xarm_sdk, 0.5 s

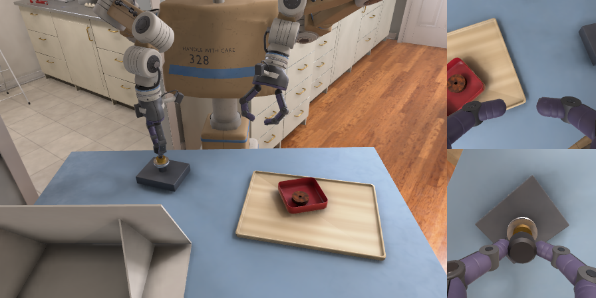R 473 -112 107, 0 0 -100, 81 58 -1, 23, tips 0 -20 146, 0 20 146. L 433 152 162, 50 -24 -83, -43 -91 0, 28, tips 0 22 130, 0 -22 130. Base. Camera 1201 187 609, -81 -14 -56, -13 99 -5
right.set_servo_cartesian([473.2, -112.0, 106.6, -179.7, 0.1, 125.5])
right.set_gripper_position(157)
right.move_thumb(0.0, -19.6, 145.7)
right.move_index(0.0, 20.3, 145.8)
left.set_servo_cartesian([433.3, 152.5, 161.8, 179.8, -33.9, -25.1])
left.set_gripper_position(187)
left.move_thumb(0.0, 22.3, 129.6)
left.move_index(0.0, -22.1, 130.3)
base.move(0.0, 0.0, 0.0)

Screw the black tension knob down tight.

right.set_servo_cartesian([472.9, -111.4, 107.5, -180.1, -0.1, 102.9])
right.set_gripper_position(66)
right.move_thumb(0.0, -14.3, 144.3)
right.move_index(0.0, 13.6, 144.5)
left.set_servo_cartesian([433.3, 152.3, 161.9, 179.8, -33.9, -25.1])
left.set_gripper_position(190)
left.move_index(0.0, -22.0, 130.3)
base.move(0.2, -0.1, 0.0)
